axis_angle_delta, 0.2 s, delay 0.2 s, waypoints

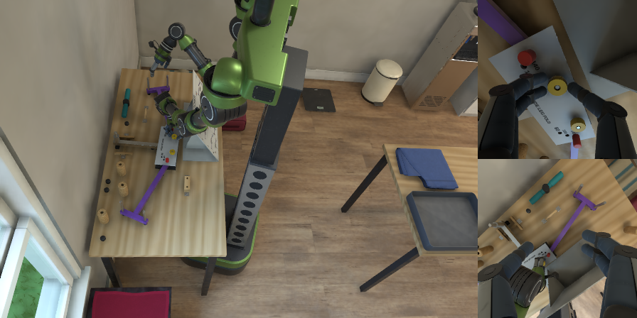R 483 -287 1163, 25 -11 -96, -34 -94 2, 71, tips 0 -45 146, 12 44 147, -12 43 147. L 353 -139 867, 2 0 -100, -95 31 -2, 29, tips 0 23 143, 12 -23 146, -12 -23 146. Base. Camera -8 1052 2446, 0 -59 -81, -97 -20 15

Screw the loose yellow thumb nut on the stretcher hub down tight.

right position: 0.0 0.0 0.0; rotation: -0.99 0.09 -0.11 0.1; gripper: 7.2; thumb: 0.0 0.0 0.0; index: 0.0 0.1 0.0; middle: 0.0 0.0 0.0
left position: -0.1 -0.1 0.0; rotation: -0.01 0.01 1.00 56.2; gripper: 3.1; thumb: 0.0 0.1 0.1; index: 0.0 -0.2 0.0; middle: 0.0 -0.2 0.0
base: 0.0 0.0 0.0
